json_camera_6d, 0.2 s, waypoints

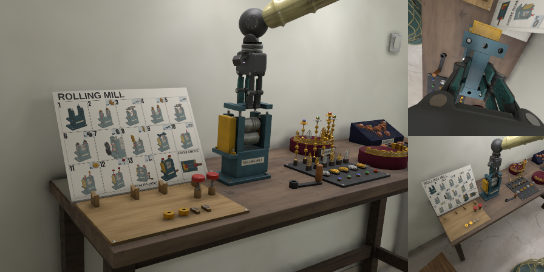R 136 -104 1277, -4 97 22, -56 -21 80, 30. Base. Camera 400, 4 -98 -22
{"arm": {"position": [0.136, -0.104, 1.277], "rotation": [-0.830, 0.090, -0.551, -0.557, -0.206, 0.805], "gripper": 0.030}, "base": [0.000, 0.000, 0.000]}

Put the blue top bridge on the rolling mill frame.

{"arm": {"position": [0.136, -0.101, 1.277], "rotation": [-0.830, 0.090, -0.550, -0.556, -0.206, 0.805], "gripper": 0.001}, "base": [0.000, 0.000, 0.000]}
